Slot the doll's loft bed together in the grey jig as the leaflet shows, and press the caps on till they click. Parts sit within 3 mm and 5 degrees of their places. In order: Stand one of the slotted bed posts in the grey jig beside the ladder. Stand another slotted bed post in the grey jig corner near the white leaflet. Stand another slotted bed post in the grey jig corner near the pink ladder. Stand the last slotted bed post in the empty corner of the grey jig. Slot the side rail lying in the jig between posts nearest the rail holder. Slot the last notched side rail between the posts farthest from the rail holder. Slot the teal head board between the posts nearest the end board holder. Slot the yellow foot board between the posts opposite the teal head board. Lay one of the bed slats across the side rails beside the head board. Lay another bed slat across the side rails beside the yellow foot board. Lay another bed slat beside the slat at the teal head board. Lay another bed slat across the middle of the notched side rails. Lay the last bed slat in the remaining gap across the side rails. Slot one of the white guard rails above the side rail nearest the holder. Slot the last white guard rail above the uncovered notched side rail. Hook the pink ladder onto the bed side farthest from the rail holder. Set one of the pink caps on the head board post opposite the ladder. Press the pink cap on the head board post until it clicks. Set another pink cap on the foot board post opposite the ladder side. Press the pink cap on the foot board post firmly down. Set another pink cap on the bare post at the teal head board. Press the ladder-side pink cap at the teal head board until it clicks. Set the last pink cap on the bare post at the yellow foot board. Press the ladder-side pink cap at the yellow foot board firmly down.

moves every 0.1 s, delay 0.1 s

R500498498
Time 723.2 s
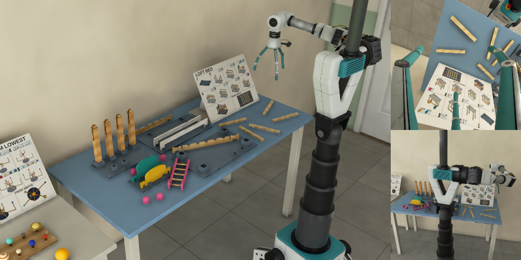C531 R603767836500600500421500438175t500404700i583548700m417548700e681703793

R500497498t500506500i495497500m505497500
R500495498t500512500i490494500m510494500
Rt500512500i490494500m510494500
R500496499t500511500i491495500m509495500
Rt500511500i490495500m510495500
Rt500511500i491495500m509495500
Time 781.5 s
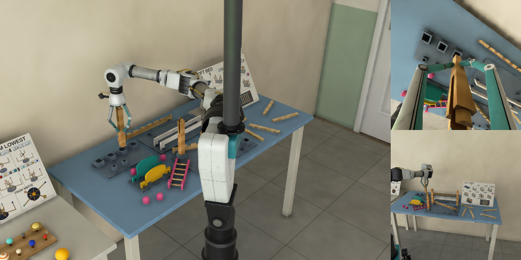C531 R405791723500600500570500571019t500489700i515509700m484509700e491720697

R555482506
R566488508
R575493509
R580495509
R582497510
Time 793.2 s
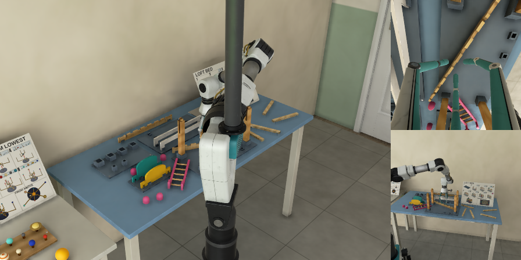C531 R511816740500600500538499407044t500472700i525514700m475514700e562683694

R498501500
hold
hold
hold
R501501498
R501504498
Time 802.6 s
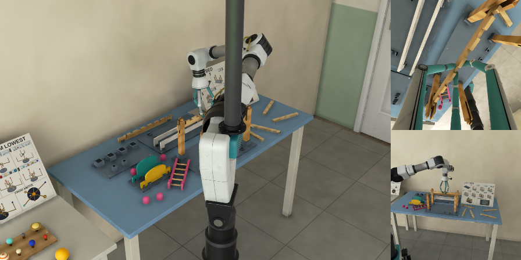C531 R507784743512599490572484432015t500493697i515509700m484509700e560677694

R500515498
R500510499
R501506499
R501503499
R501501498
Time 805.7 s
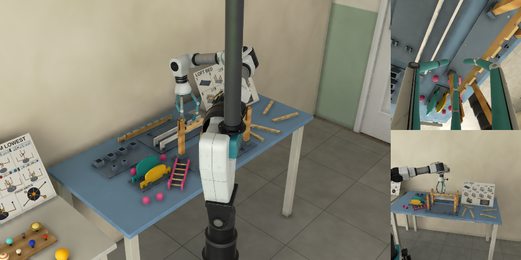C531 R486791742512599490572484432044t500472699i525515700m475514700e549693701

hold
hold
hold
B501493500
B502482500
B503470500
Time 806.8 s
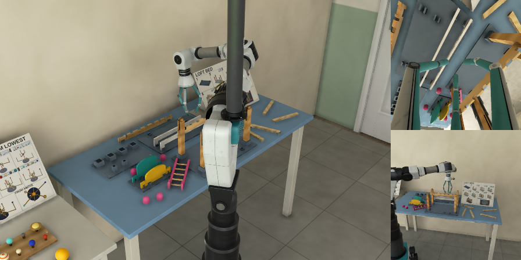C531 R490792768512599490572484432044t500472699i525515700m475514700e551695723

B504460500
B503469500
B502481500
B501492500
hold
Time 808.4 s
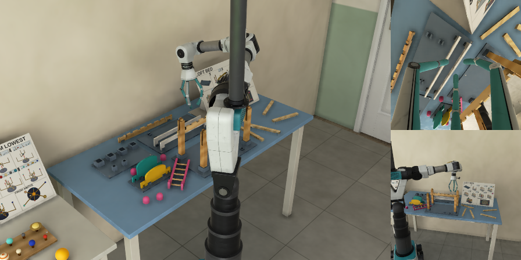C531 R492792785512599490572484432044t500472699i525515700m475514700e555694743

R462514497502501502500
R447521495503502503500
R436527495504502504500
R426530494504503504500
R421532494505503504500
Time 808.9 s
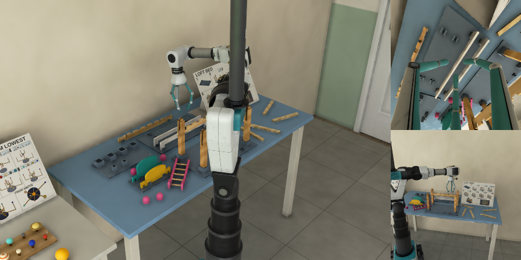C531 R475799784509599492571488431044t500472699i525514700m475514700e546710745

R421531494505502504500
R424529494505502505500
R434526494504502504500
R443522495504502504500
R456517496504501503500
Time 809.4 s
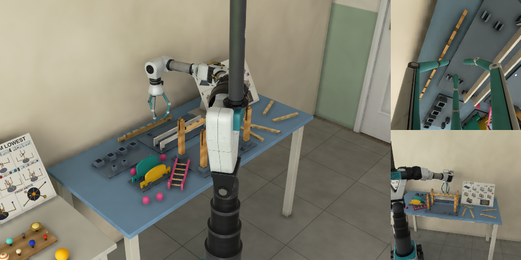C531 R443812783503600496569495428044t500472699i525514700m475514700e520731742

R467512497
R479507497
R488504498
R494502498501500501500
hold
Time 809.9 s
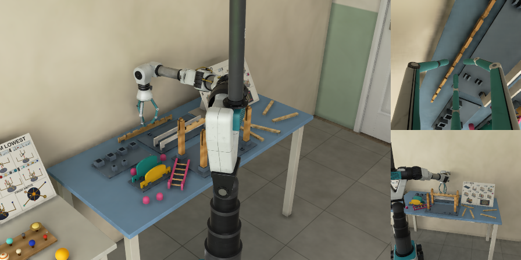C531 R429818782501600499568499427044t500472699i525514700m475514700e507735738

hold
hold
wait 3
R502497499
hold
hold
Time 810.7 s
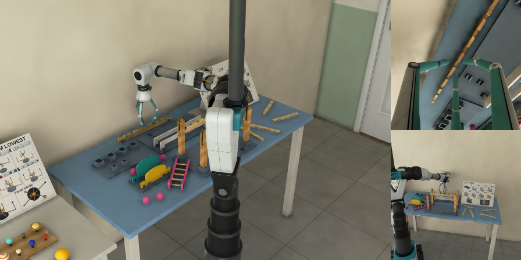C531 R429818782500600500568500427044t500472699i525514700m475514700e507735738

R502498499
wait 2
R501501499
R501504498
R501511498
R501516498
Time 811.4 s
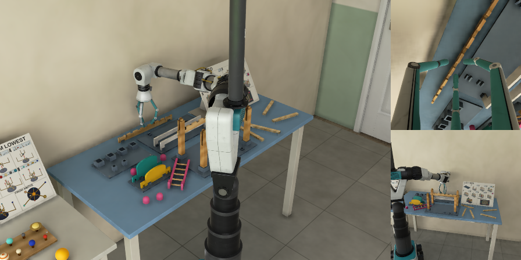C531 R429819782500600500568500427044t500472699i525514700m475514700e507735738

R501517499
R501514498
R501509498
R501505499
hold
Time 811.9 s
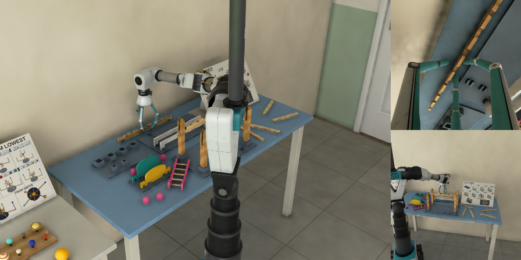C531 R429826782500600500568500427044t500472699i525514700m475514700e506738737

hold
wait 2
Rt500505501i493496500m507496500
Rt500509499
Rt500510498i493496500m507496500
Rt500510498i496497500m505498500
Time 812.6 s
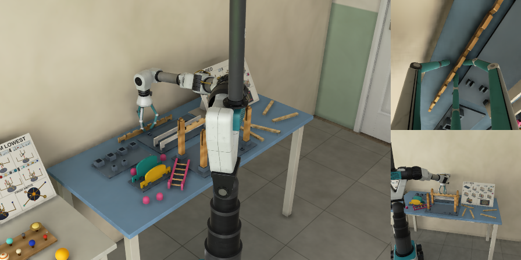C531 R429826782500600500568500427033t500477700i520512700m480511700e505738736

Rt500508499
Rt500507499
Rt500508499
Rt500508499
Rt500508499i499499500m500499500
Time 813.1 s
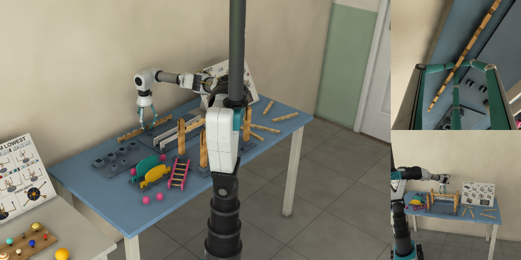C531 R429826782500600500568500427018t500490697i516509700m485510700e505738736

R501498498t500509498i498498499m499497500
Ri498496499m499495499
Ri497494498m500493499
Ri498492498m500491498
Ri498490497m501490497
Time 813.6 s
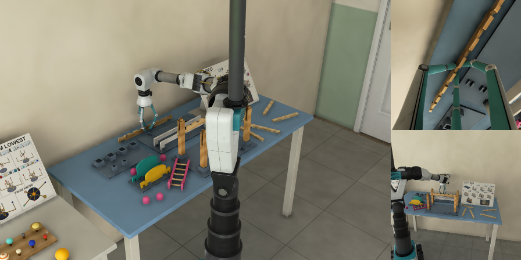C531 R429826782500600500568500427016t500494698i515511700m484511700e505738736

R501496498
R501491498
R503482497
R507471495
R516459490
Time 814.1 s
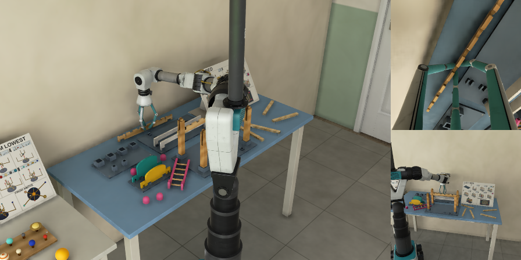C531 R429824782500600500568500427016t500492698i515509699m484508699e506737737

R526448483
R538439476499500499500
R549433469
R558430463
R563428460498500498500
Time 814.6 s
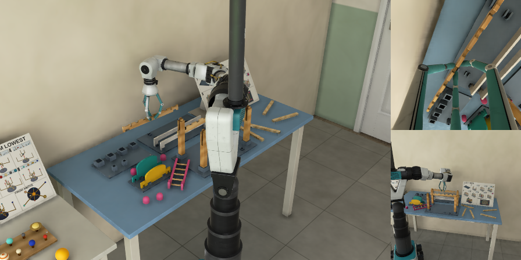C531 R440804776500600500568500427016t500492698i515509699m484508699e524728743

R566429457497499498500
R566432457
R567438456497499498500e564413485
R567445456496499498500
R567455456
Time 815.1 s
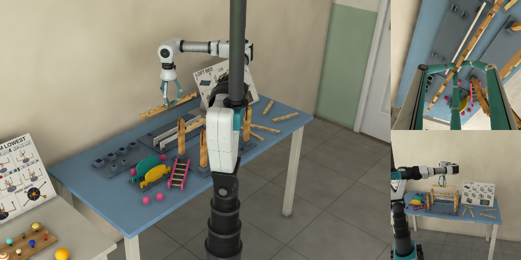C531 R466777759502600500569499428016t500492698i515509699m484508698e553697744

R567465457496500498500
R567475457497500498500
R567484457497500498500
R566491458e554468452
R566495458497500499500e553476450
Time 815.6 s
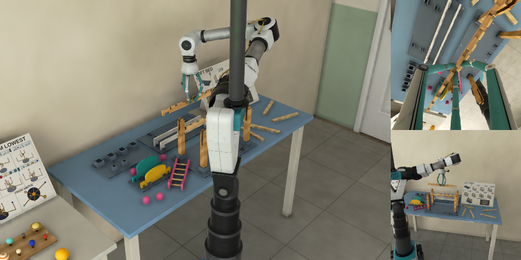C531 R494763742504600497570495428016t500492698i515509699m484508698e576669728

R565498458497499499500e551483448
R563501460497499498500e547486447
R557506463e541492450
R549511468e535500457
R540514473e532513466
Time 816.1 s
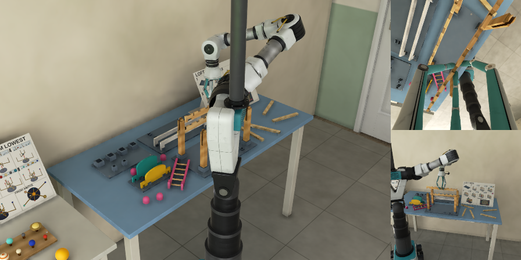C531 R520763725506600494570492429016t500492698i515509699m484508698e597661706

R530513479499500499500e526518476
R521510486e518515484
R513506491
R507503494499500499500
hold
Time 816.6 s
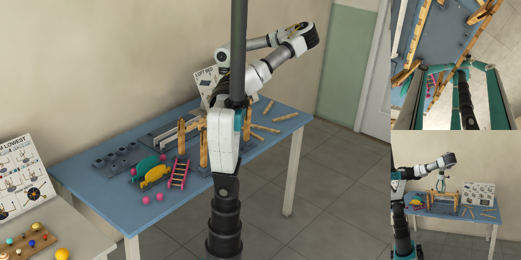C531 R533768717506600493570491429016t500492698i515509699m484508698e608665694

hold
hold
hold
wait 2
R498499500
R497499500
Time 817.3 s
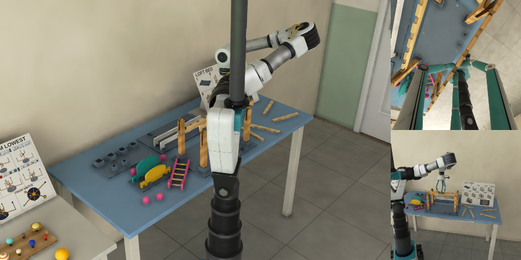C531 R534768716507599493570490430016t500492698i515509699m484508698e608665693

hold
hold
hold
R500500498503499502500e508508494
R501502497505499505500e518520485
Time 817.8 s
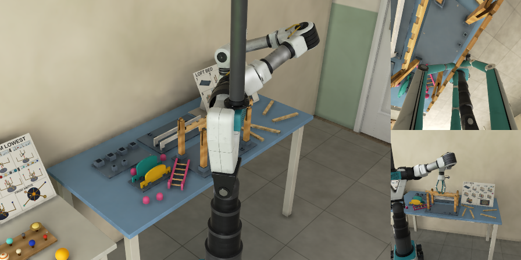C531 R533768717507600493570490430016t500492698i515509699m484508698e607665694

R502502495506499506500e530550483
R503501495506499506500e533582486
R501502497506499505500e529605492
R500502499505499504500e517608496
R499502500504500502500e506599501
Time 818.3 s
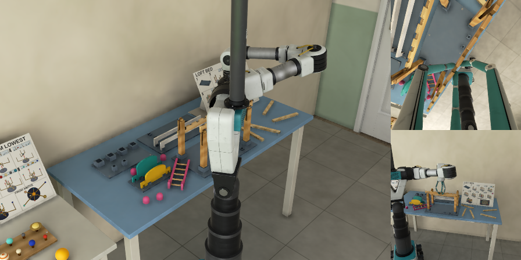C531 R534769716499600501572502430016t500492698i515509699m484508698e618687688

R498500499502500501500e499568503
Re497538504
hold
hold
hold
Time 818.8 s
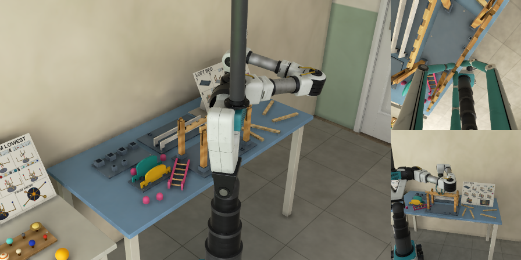C531 R534770716497600504572505431016t500492698i515509699m484508698e620714688

hold
Re499510501
Re497521502
R499500500501500500500e494533502
Re492536503
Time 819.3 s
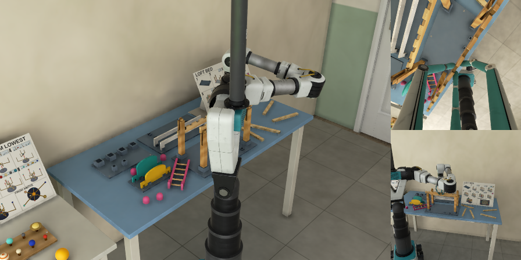C531 R534770716497600503572505431016t500492698i515509699m484508698e619716688

R499500499
hold
hold
hold
Re499508500
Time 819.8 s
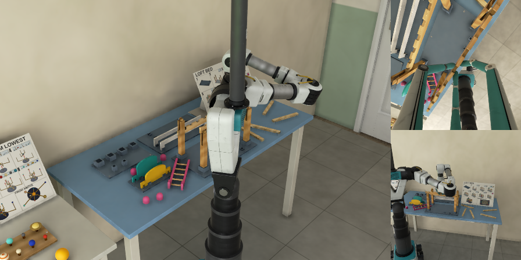C531 R534770716497600504572505431016t500492698i515509699m484508698e617725689

Re491529502
R499498499501500501500e482547503
Re483543503
R498499499
R498500499500500499500
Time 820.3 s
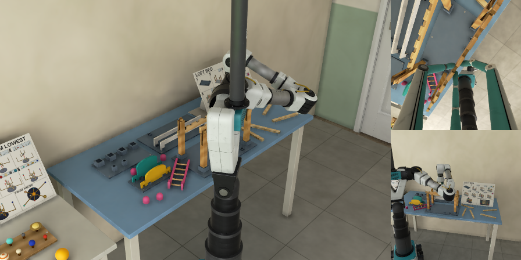C531 R534770716496600505572506431016t500492698i515509699m484508698e613736690

R498502499e501497501
R498502500e501499500
R498502500e498503500
R498501499e498507499
hold
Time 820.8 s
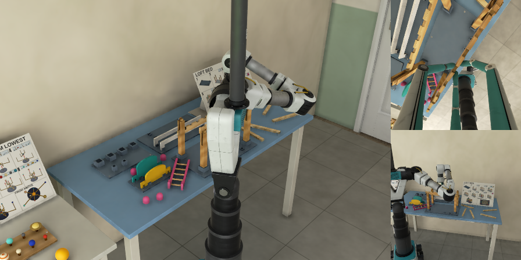C531 R533771717497600505572506431016t500492698i515509699m484508698e612738691

hold
hold
hold
Re504493498
Re507487497
hold
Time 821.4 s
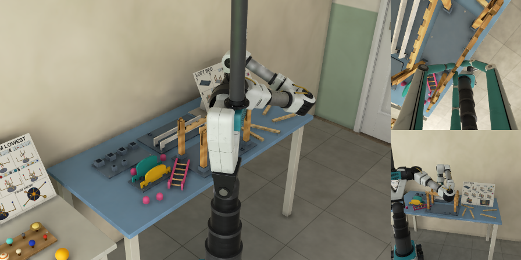C531 R533771716497600505572506431016t500492698i515509699m484508698e612739691

Re507486497
R498502499e511474496
R498503499e514461495
R498503499e513464495
hold
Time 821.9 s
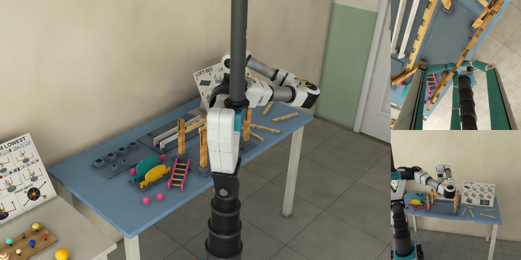C531 R533771716497600505572506431015t500492698i515508698m485508698e615730690

hold
R498500500500500500500e499506500
hold
hold
R499500499
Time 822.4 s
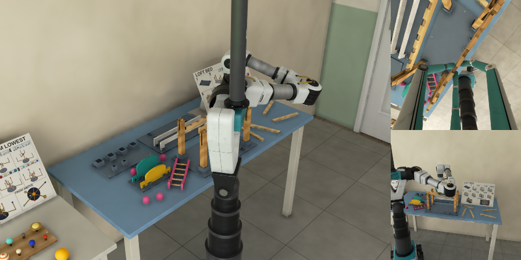C531 R533772717497600505572506431015t500492699i515508698m485507698e617726690

hold
hold
Re501496499
R498499499e504490499
R499497499e505486498
R498495499e504482500
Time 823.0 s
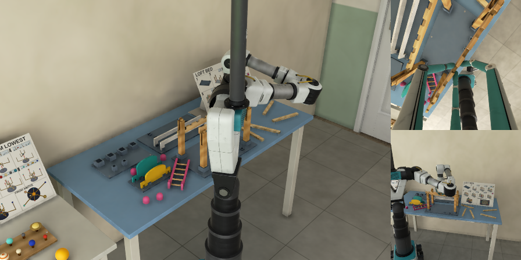C531 R533772716497600505572505431015t500492699i515508698m485507698e617725690

Re504484499
R499496499e503484499
Re503488498
hold
hold
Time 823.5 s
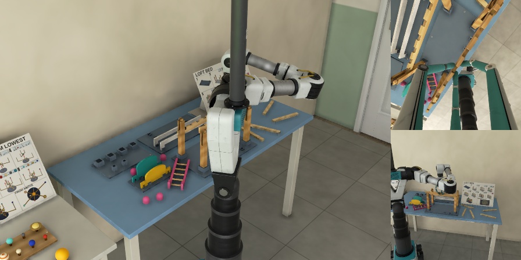C531 R533770716497600505572505431015t500492699i515508698m485507698e618718690

hold
R500499499e494529501
R500500499501499501500e487554500
Re481565502
R500500500e480555503
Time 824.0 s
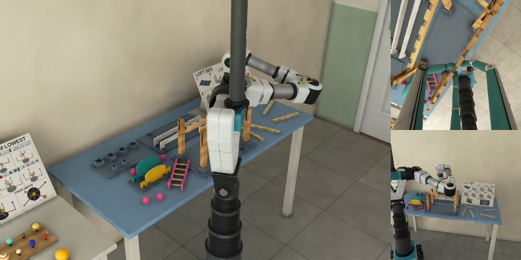C531 R533770717496600505572507431015t500492699i515508698m485507698e617725689

Re484535504
hold
R499499499500500499500
hold
hold
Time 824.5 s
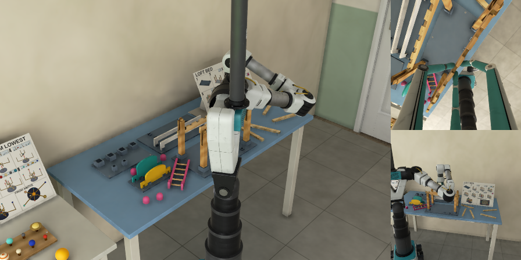C531 R533771717496600506572507431015t500492699i515508698m485507698e612739690

hold
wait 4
R499501499
R498502499
hold
hold
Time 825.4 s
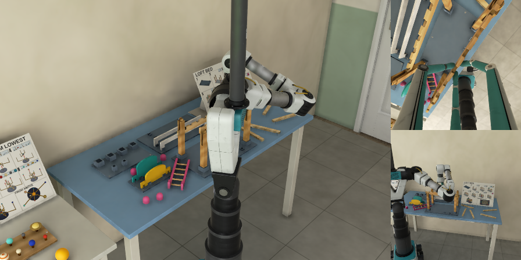C531 R533771717496600506572506431015t500492699i515508698m485507698e612739690

hold
R499498499
R499496499e502491501
R499495499e504486501
R499495499e506483500
R499496499500500500500
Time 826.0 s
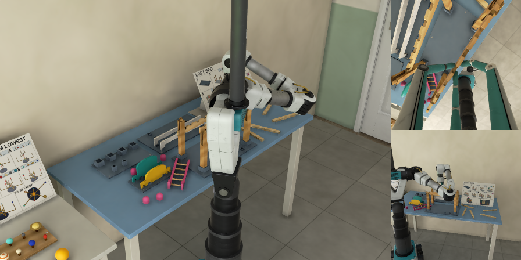C531 R533771717497600505572506431015t500492699i515508698m485507698e612737691

hold
hold
hold
hold
R500498498e502495498
R501498498e505491496
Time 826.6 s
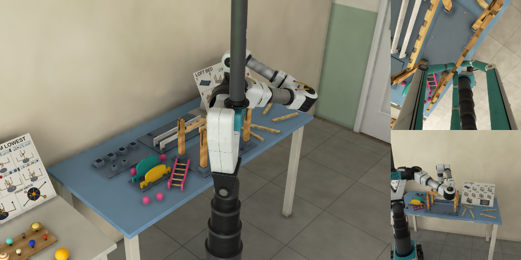C531 R533770717497600505572506431015t500492699i515508698m485507698e613734691

Re506492495
R501499499
R500501499e498504498
R499503499e495513499
R498503499e492518501
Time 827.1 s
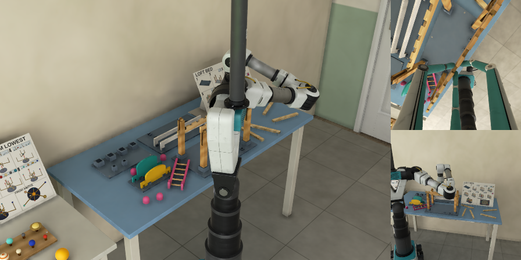C531 R534770717497600505573506431015t500492699i515508698m485507698e615732690

Re490521502
hold
R499499499500500499500
hold
hold
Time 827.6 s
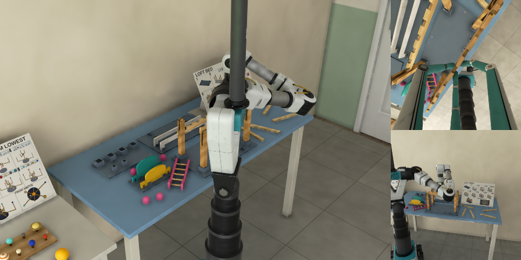C531 R534771717497600505572506431015t500492699i515508698m485507698e612739690

hold
hold
R500497499e503495498
R499498499e507487497
R499500499e512476495
Re507484497
